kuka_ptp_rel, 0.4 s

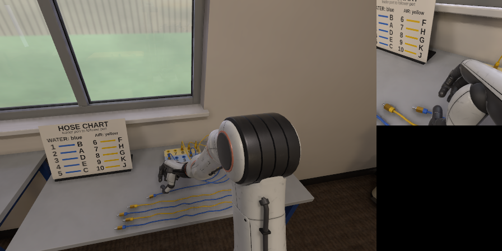R joints -1 19 128 88 35 -95, 577 177 67, -9 51 -85, 99 16 0, 10, tips 25 44 154, 25 89 157, 9 61 106, -14 57 94, -30 55 84. Torso joints 469. Base. Camera 29 141 774, 82 -15 -56, -18 -98 0

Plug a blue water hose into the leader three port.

PTP_REL {A1 -0.44, A2 0.84, A3 0.33, A4 2.59, A5 0.15, A6 -2.23}
GRIP(10.3)
